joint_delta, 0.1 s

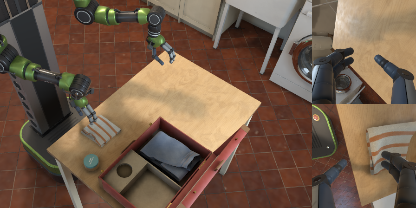R joints -24 -4 90 11 -108 27, 397 -72 36, 28 1 -96, 96 -2 28, 75, tips 0 -46 146, 12 45 147, -12 45 147. L joints 26 1 103 9 -107 -12, 521 372 162, 65 0 -76, -74 -25 -63, 45, tips 0 32 146, 12 -30 147, -12 -30 147. Torso joints 763. Base. Camera 1188 -614 1323, -36 50 -79, 77 63 5

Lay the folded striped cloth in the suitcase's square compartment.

R494514439489542487501t500500500i500500500m500500500 L500500500500500500501t500499500i500500500m500500500 B500500500
